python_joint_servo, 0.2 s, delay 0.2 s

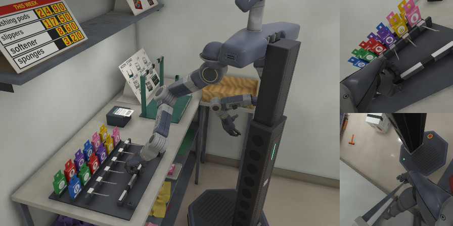R joints -18 -16 -14 89 -15 -109 -73, 147 -228 -22, -10 -90 -43, -49 42 -76, 96, tips 15 -12 123, 21 106 124, 4 106 125, -13 107 122, -28 104 102. L joints 18 49 112 93 -10 -84 -106, 237 535 35, 0 0 -100, -90 -43 0, 25, tips 14 -27 124, 24 -67 125, 6 -67 125, -10 -41 67, -21 -39 60. Torso joints 673. Base. Camera -536 1167 944, 58 -64 -51, -74 -68 1
right.servo_j([-0.316, -0.274, -0.239, 1.561, -0.268, -1.903, -1.276])
right.gripper.move(0.096)
right.move_thumb(0.015, -0.012, 0.123)
right.move_index(0.021, 0.106, 0.124)
right.move_middle(0.004, 0.106, 0.125)
right.move_ring(-0.013, 0.107, 0.122)
right.move_little(-0.028, 0.104, 0.102)
left.servo_j([0.315, 0.862, 1.948, 1.623, -0.175, -1.464, -1.850])
left.gripper.move(0.025)
left.move_thumb(0.014, -0.027, 0.124)
left.move_index(0.024, -0.067, 0.125)
left.move_middle(0.006, -0.067, 0.125)
left.move_ring(-0.010, -0.041, 0.067)
left.move_little(-0.021, -0.039, 0.060)
torso.move(0.673)
base.move(0.000, 0.000, 0.000)

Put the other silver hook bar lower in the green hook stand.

left.servo_j([0.314, 0.862, 1.948, 1.623, -0.175, -1.465, -1.850])
left.gripper.move(0.014)
left.move_thumb(0.015, -0.033, 0.124)
left.move_index(0.023, -0.060, 0.125)
left.move_middle(0.006, -0.060, 0.125)
left.move_ring(-0.010, -0.041, 0.066)
